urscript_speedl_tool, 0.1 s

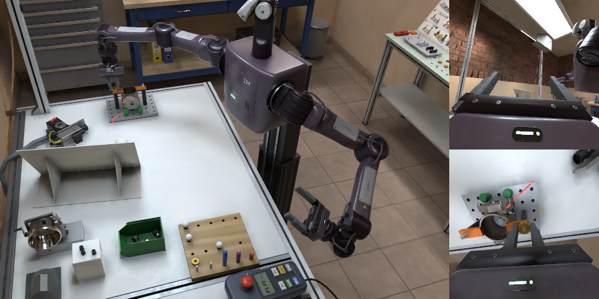R -506 1134 1764, 0 100 0, -97 0 -23, 25. L 246 963 874, -76 -57 31, 38 0 93, 110. Base. Camera 1282, 2 65 76, 100 -3 0

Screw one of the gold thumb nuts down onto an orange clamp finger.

speedl(in_tool([0.000, 0.000, 0.000, 0.00, 0.00, 0.00]), a=5) # right
rq_move(162) # right
speedl(in_tool([0.000, 0.000, 0.000, 0.00, 0.00, 0.00]), a=5) # left
rq_move(0) # left
set_base([0.000, 0.000, 0.00])
